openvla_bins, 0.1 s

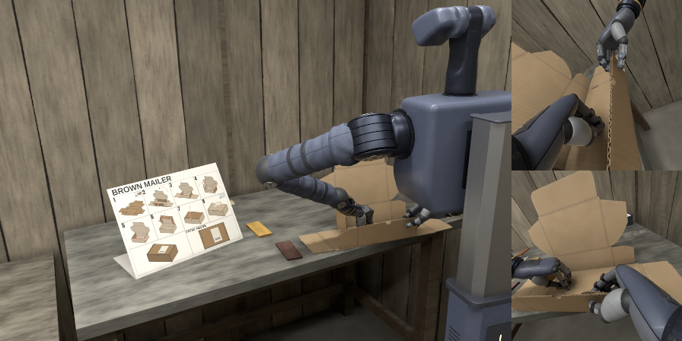R 539 186 1567, -76 65 11, -11 -29 95, 9, tips 14 36 124, 21 60 125, 4 60 124, -12 61 121, -27 61 109. L 403 224 1607, 21 89 41, -74 42 -52, 0, tips 14 -48 122, 22 -51 126, 4 -50 124, -12 -51 122, -27 -53 110. Base. Camera 1522, -4 -95 -30

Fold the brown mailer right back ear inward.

132 129 132 128 129 127 36 128 126 128 128 130 128 128 130 128 128 130 128 128 130 128 128 128 128 128 128 128 0 128 128 128 128 128 128 128 128 128 128 128 128 128 128 128 128 128 128
